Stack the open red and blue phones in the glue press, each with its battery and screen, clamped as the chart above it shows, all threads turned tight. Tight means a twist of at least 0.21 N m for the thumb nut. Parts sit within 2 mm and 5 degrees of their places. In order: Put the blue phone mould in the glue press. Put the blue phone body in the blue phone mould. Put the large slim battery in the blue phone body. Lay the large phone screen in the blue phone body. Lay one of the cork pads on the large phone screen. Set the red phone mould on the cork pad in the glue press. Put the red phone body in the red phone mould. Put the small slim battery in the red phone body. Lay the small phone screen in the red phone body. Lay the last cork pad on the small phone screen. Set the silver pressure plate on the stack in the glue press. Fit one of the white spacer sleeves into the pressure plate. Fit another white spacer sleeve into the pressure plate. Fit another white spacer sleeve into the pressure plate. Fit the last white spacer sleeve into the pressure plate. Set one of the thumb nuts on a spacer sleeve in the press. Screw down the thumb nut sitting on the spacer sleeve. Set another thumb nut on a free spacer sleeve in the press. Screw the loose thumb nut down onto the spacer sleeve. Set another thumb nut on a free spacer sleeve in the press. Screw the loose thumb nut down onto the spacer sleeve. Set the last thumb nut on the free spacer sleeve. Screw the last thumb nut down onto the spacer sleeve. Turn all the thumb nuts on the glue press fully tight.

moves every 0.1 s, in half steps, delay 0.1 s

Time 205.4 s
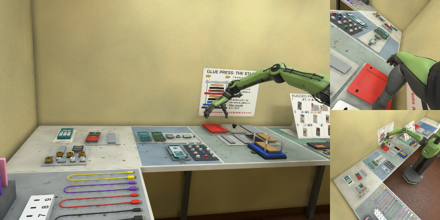C513 R590600635500600501402500478096t515479618i521614619m504615620r488616616e660521598

R500544500e500544500
R500538500e497544499
R498528501e497536499
R498520501e497524499
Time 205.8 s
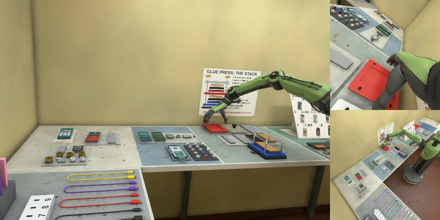C513 R589608635500600500403500478096t515479618i521614619m504615620r488616616e660530598

R500510500
R502504499
hold
hold
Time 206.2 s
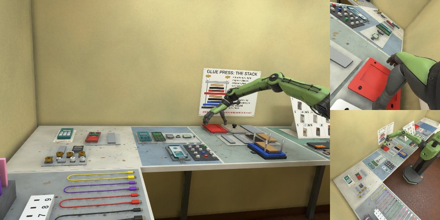C513 R589609635500600500402500478096t515479618i521614619m504615620r488616616e660532598

hold
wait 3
R500506500e500506500
R500518500e500518500
R500532500e500532500
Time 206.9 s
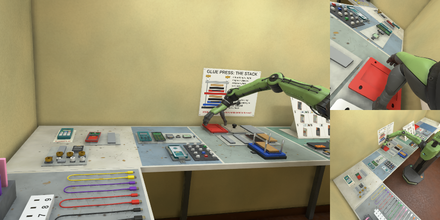C513 R590611635500600500402500478096t515479618i521614619m504615620r488616616e660533598

R500536500e500538500
R500530500e500532500
R499514498
R499502498
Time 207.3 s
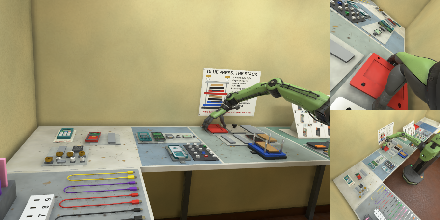C513 R590617635500600500403500478096t515479618i521614619m504615620r488616616e660539598

hold
hold
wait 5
R502502499499500503500t500503502i500496502m500496502r500495503
Rt500509506i500496503m500495503
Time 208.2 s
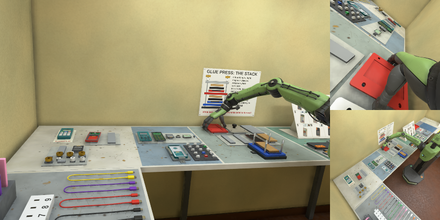C513 R589617635500600500403500478096t515479618i521614619m504615620r488616616e660539598

Ri500496503r500495503
Rt500501501i500501499m500496503r500495503
Rt500506502i500494502m500499500r500499500
Rt500519505i500489504m500497500r500497501
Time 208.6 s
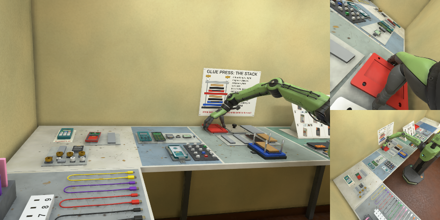C513 R590617635499600500402499478096t515480620i521614620m504611623r488611620e661539598

Rt500529506i500485505m500494500r500496501
Rt500531506i499484505m500492501r500496501
Rt500529506i499483505
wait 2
R500498500
R500486500e503486501
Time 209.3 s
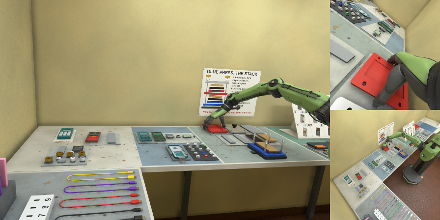C513 R590616635499600500403499478096t515484621i521612621m504611622r487611619e661539598

R500472500e503472501
R502466499e503466501
R501474497e503476501
hold
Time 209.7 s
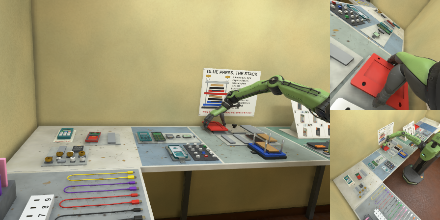C513 R590611635499600500403499478096t515484621i521612621m504611622r487611619e661534598

Rt499527505i500483505
hold
R500498500
hold
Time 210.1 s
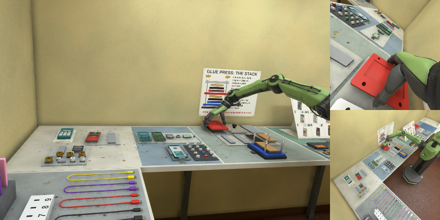C513 R590611635499600500403499478096t515484621i521612621m504611622r487611619e661533598

R500496500
R500492500e503492501
R500484500e503484501
R501474497e503474501
R501466497e503468501
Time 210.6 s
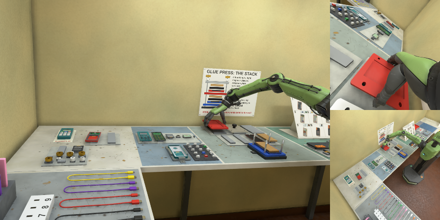C513 R590609635499600500402499478096t515484621i521612621m504611622r487611619e661530598

R500458500e503460501
R500452500e500458500
R500444500e500454500
R501444497e500452500
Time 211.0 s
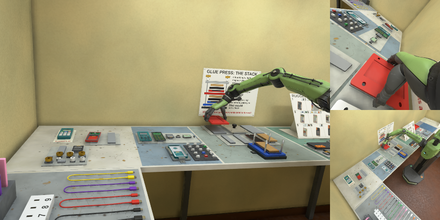C513 R590600635499600499403499478096t515484621i521612621m504611622r487611619e661521598

R501448497e500454500
R501450497e500454500
R502450499e500454500
R502450499t498527505r501496501e500454500
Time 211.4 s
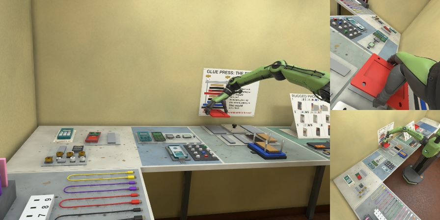C513 R590589635499600499403499477096t515484621i521612621m504611622r487611619e661511598

R501452497e500454500
R501452497e500454500
R501452497e500456500
R502452499e500456500
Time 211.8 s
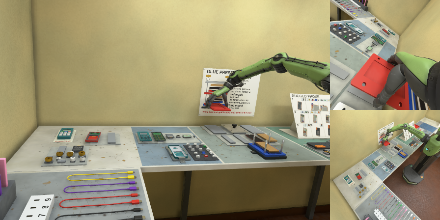C513 R590579635499600499403499477096t514484621i521612621m504611622r488611619e661501598

R501452497e502456499
R501450497e502454499
R501450497e500454500
R502450499t500526505i499483505e500454500
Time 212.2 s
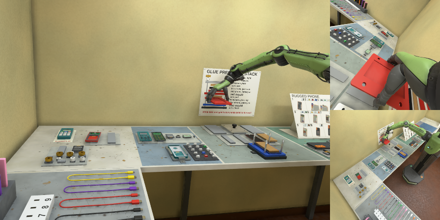C513 R590569635499600499403499477096t514484621i521612621m504611622r488611619e661491598

R502452499e503456501
R501454497e503456501
R501452497e500456500
R501450497e500454500
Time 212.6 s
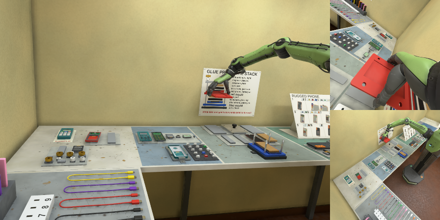C513 R590559635499600499403499477096t514484621i521612621m504611622r488611619e661481598

R501450497e500454500
R501450497e500454500
R502452499e500456500
R502452499e503456501
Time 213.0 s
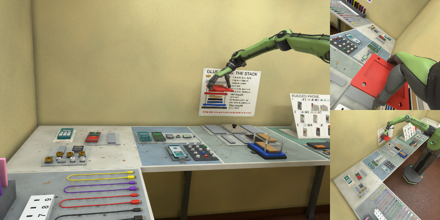C513 R590549635499600499403499477096t514484621i521612621m504611622r488611619e661471598

R501454497t501526506m501492502r500496501e503456501
R501458497e503456501
R501464497e503458501
R502472499e503470501
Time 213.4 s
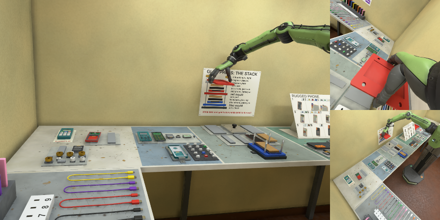C513 R590540635499600499403499478096t515483621i521612621m504611623r488611619e661461598

R500482500e503484501
R500492500e500494500
hold
hold
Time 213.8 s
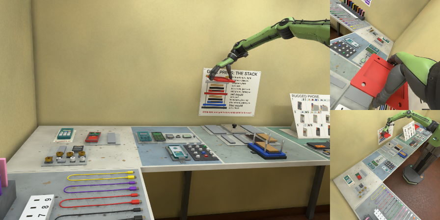C513 R590537635499600500403499478096t515483621i521612621m504611623r488611619e661459598

R509524491
R522554481
R533576472
R539582465498500501500
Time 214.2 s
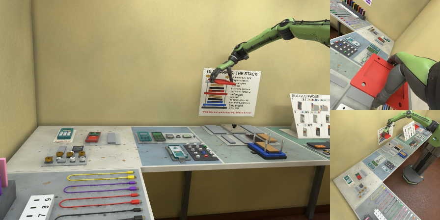C513 R593545632499600499403499478096t515483621i521612621m504611623r488611619e664462600

R543584459497500499500
R544580452
R544578447
R546574442499498498500
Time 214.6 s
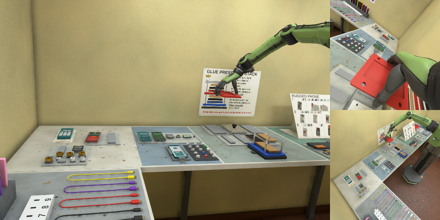C513 R602563623500600498403499478096t515483621i521612621m504611623r488611619e672469602

R548570437
R549566434
R548560430
R548552426
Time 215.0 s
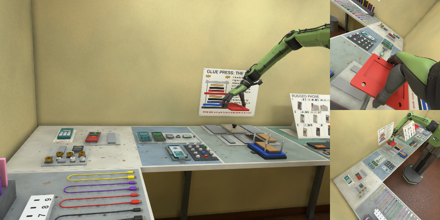C513 R612578610501600498403500477096t515483621i521612621m504611623r488611619e680475603

R549546419497500499500
R549542414
R549536413
R548528411
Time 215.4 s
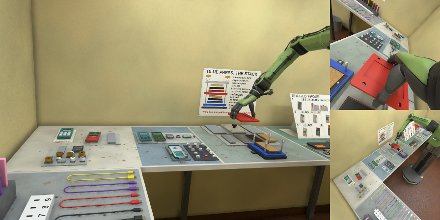C513 R623588592501600497403500477096t515483621i521612621m504611623r488611619e689482603

R549518408499500498500
R548510406
R546502407
R542494411498500501500
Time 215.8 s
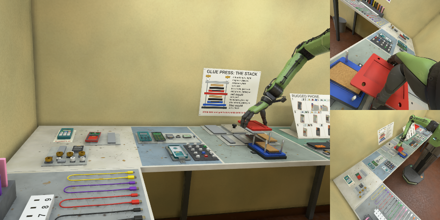C513 R633592573502600497403501477096t515483621i521612621m504611623r488611619e699488602

R536490423t499526506i499484505m500493501r500496502
R530486434
R524486450499500498500
R517488464r500494502
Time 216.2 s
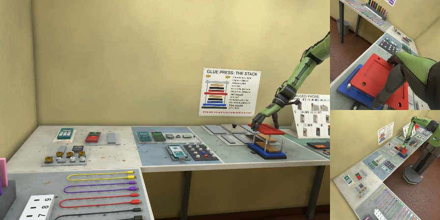C513 R640589557501600496403500477096t515483621i521612621m504611623r487611620e707493599

R509494481t501521503i500490503r500497501
Rt501484497i501507499m500501501r500499501
hold
hold
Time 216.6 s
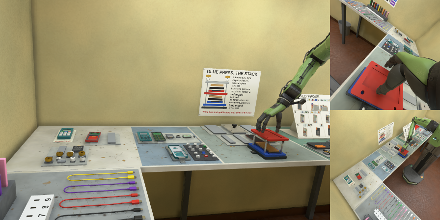C513 R642588554502600496403501477087t515501626i521601625m504605624r488606621e708493599

hold
Ri500501500
Rt500497499i500503499m500502500r500502499
Rt500488495i500511494m500511495r500509495
Rt503485492i500515491m500514492r500514492
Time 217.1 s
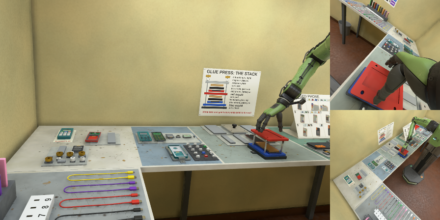C513 R642588554502600496403501477096t515488623i521607624m504607625r488607621e708493599

Rt502488493i500513492
Rt499495495i500510493
Rt497498498i500506495r500502498
Rt498499499i500505496
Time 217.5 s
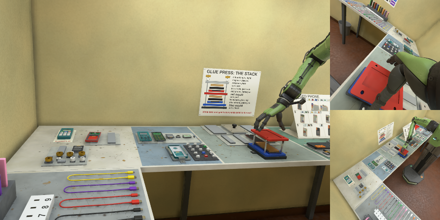C513 R642588554502600496403501477096t516474615i521618619m504620617r487620614e708493599

R501506502501500502500i500504496
R502514505502500505500t500501500i500504496
R504520509503498507500i500504496
R506522508503498507500i501503497
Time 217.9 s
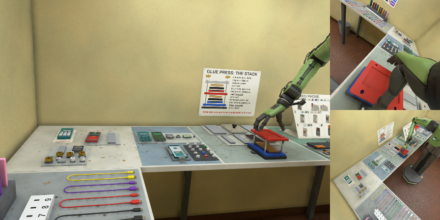C513 R642590555499600497403499477096t515474615i521619618m504620617r487620613e713497596

R505520506503498507500t500499500i501503497
R503516503502500505500t500499500i501503497
Ri500504497
R500502500i500504497
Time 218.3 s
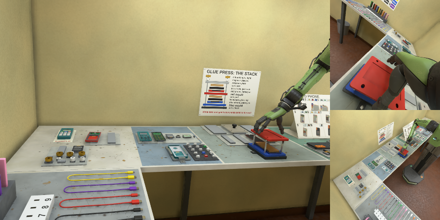C513 R643594556495600499403495476096t515474615i521619618m504620617r487620613e718502593

Ri500504497
Ri500504497
Ri500504497
Ri500504497
Ri500503497
Ri500503497
R500504500i500503497
R500514500i500504497e502514499
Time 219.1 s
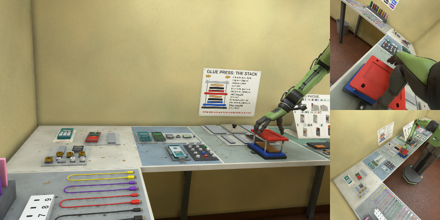C513 R643594556495600499403495476096t515474615i521618618m504620617r487620613e718502593

R500522500i501504497e502522499
R499518498i501504497e502518499
Ri501504497e500508500
Ri500504497
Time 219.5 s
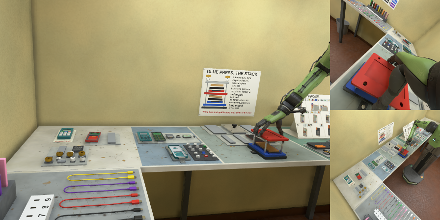C513 R643598556495600499403495476096t515474615i521619618m504620617r487620613e718505593

Ri500504497
Ri500504497
Ri500504497
Ri500504497
Ri500503497
Ri500503497
Ri500503497
Ri500504497
Ri500504497
Ri501504497
Ri501504497
Ri501504497
Ri500504497
Ri500504497
Ri500504497
Ri500504497
Ri500504497
Ri500503497
Ri500503497
Ri500503497
Ri500504497
Ri500504497
Ri501504497
Ri501504497
Ri501504497
Ri500504497
Ri500504497
Ri500504497
Ri500504497
Ri500504497
Ri500503497
Ri500503497
Ri500503497
Ri500504497
Ri500504497
Ri501504497
Rt500502501i501496501m500497502r500497502
Rt500511507i500488506m500488508r500489507
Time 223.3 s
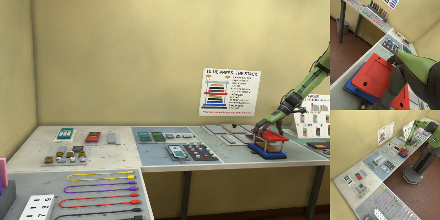C513 R643597556495600499403495476096t515474615i521617619m504619617r487620613e718505593

Rt500512507i500489505r500489507
Rt500508505m500495503r500489506
Rt501505500i500490504m500504496
R501502502r500501500
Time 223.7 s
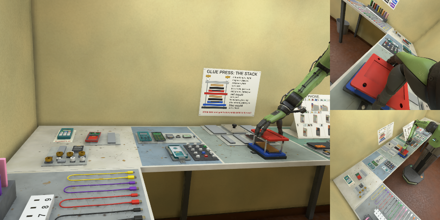C513 R643597556495600499403495476096t515477618i521612622m504611623r487609620e718505593

Rt501506501i500489504m500503497r500501500
Rt500506502r500499500
R503500501500500500500t499506502i499489504m500499500
Rt499507502
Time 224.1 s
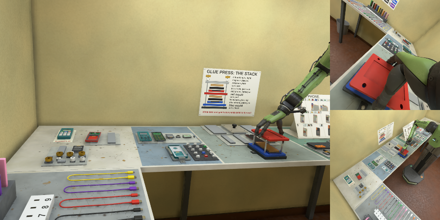C513 R643597556494600499403494476096t515480618i521611622m504614620r487608620e718505593

R501500502t499507502i499487504
R500500500t500508503i500486505m500499501
R496494495
R491486491500502500500t499509503i500485505m500498501
R491484489500504500500t499510503i499484505r500498501
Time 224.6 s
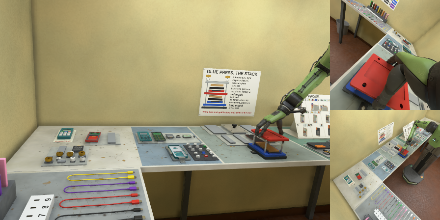C513 R642597555494600498403494476096t516481619i521611622m504613620r487608620e718505593

R491486491t499511503r500497501
R496490495
Rt498512503i500481505m500495502r501495501
Rt500515503r500495501
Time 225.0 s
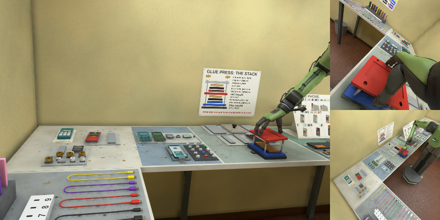C513 R640594553494600498403493478096t515487621i520606624m504611621r487606621e717505593

Rt500515503i500483504m500495502
Rt501518503i500482503m500495502r500496501
Ri500482503
Rt501516503
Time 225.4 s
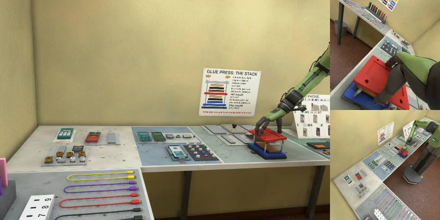C513 R640594553493600498403493478096t514490622i521602625m504606623r488601622e718506593

Rt501513503i500485502
R505504506t501516504i500479500m500489502
Rt501511504i500482500m500490502r500501499
Rt501509503i500485500m500492502
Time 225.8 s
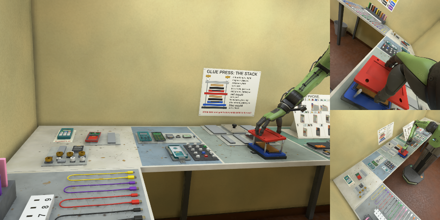C513 R640594553492600498403492478095t514491623i521597625m504603624r488600622e718506593

R509506509502502495500t501509503i500489501m500495501
Rt502508502i500491501
Rt502507502i500492501m500497501
Rt502507502i501493500
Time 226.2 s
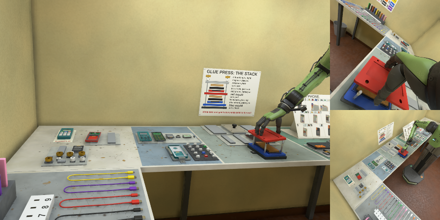C513 R639593552492600498403491478096t513487622i520594625m503602625r488601622e718506592

R509506511t501506502
R512506512503500492500
R514504511i500494501
R516504512502500490500t501504501
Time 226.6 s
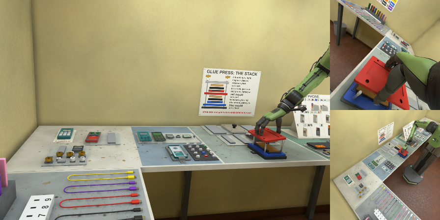C513 R640593552493600498403492478094t514490623i521595624m504603625r488601622e717506593

hold
R516504511503502492500
hold
Rt500497499i500494501m500501500r500503500
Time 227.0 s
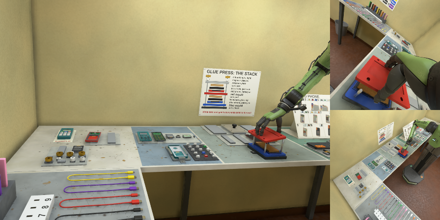C513 R641593553495600499403495478093t515493624i521596624m504604625r488601622e716504594

R511504510502500495500t500496499i500509500r500505500
Rt500495499i500507501m501503500r500506500
Ri500506500m500502500
Ri500504498
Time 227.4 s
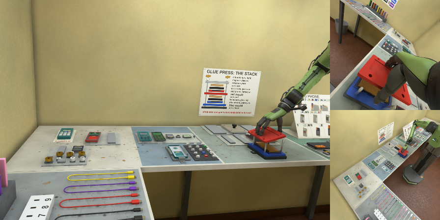C513 R641594553496600499403496478096t515488623i521605624m504608625r488607622e716504594

R500500500500500500500
Rm500499501
R501500502i500501500
Ri500499501m500498501
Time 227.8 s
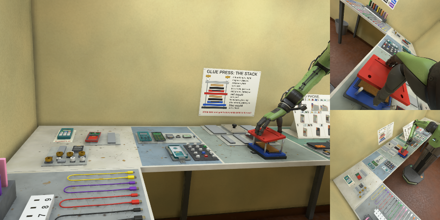C513 R641593553495600499403495478096t515487623i521608623m504609625r488608622e716504594

Ri500498501
hold
Rm500497501
hold
hold
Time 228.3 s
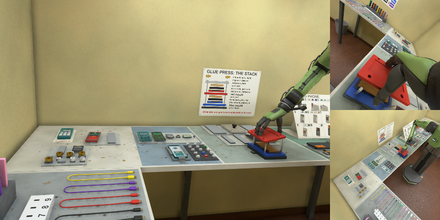C513 R641593553496600499403495478096t515488623i521607624m504608625r488608622e716504594

hold
hold
R505502502501500497500m500497500
R508500503
R508500503500500496500m500496500
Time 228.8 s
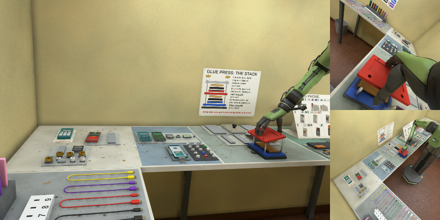C513 R641593553496600499403496478096t515488623i521607624m504609625r488608622e716504594

R508500503502500495500m500495501
R508502503502500495500
R509502505m500494502
R509502505500500496500m500493502
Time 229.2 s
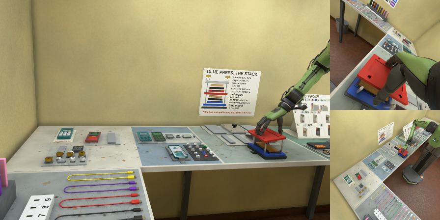C513 R642593553498600499403498478096t515488623i521607624m504610624r488608622e715502595

hold
Rm501491502
Ri500499501m501491502
Rm501490502
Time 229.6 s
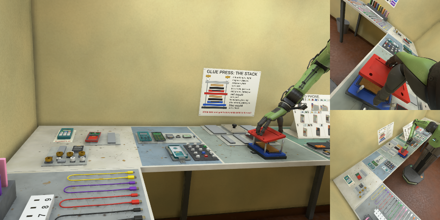C513 R642593553498600499403498478096t515488623i521607624m504610625r488608622e715502595

hold
Rm501490501
hold
R506502504t500498499i500503499m501492501r500502499
